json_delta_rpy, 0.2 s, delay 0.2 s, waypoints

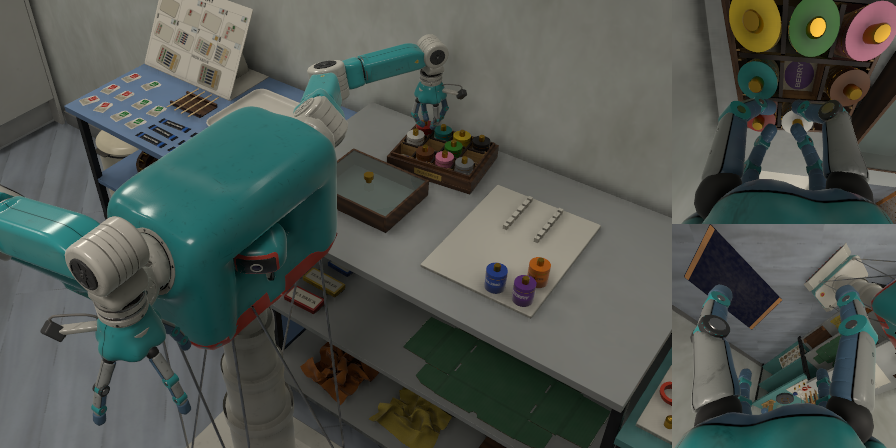R 309 -459 1306, 0 0 -100, 0 100 0, 126, tips 0 -73 123, 72 0 123, 0 72 123, -72 0 123. L -20 785 907, 1 1 -100, 82 -57 0, 28, tips 0 21 123, 21 0 123, 0 -21 123, -20 0 123. Base. Camera 916 -809 2109, -48 59 -65, 80 60 -3

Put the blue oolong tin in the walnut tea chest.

{"right": {"position": {"x": 0.4, "y": 0.1, "z": -0.1}, "index": {"index_x": -0.1, "index_y": 0.0, "index_z": 0.0}, "ring": {"ring_x": 0.1, "ring_y": 0.0, "ring_z": 0.0}}, "left": {"position": {"x": 70.6, "y": -64.2, "z": 4.4}, "rotation": {"roll": -0.2, "pitch": -0.1, "yaw": 0.1}, "grip": 0.23, "thumb": {"thumb_x": 0.0, "thumb_y": -0.7, "thumb_z": 0.2}, "index": {"index_x": 0.6, "index_y": 0.0, "index_z": 0.4}, "middle": {"middle_x": 0.0, "middle_y": 0.3, "middle_z": 0.0}, "ring": {"ring_x": -0.3, "ring_y": 0.0, "ring_z": 0.0}}, "base": {"forward": 0.9, "left": 0.2, "turn_left": 0.0}}
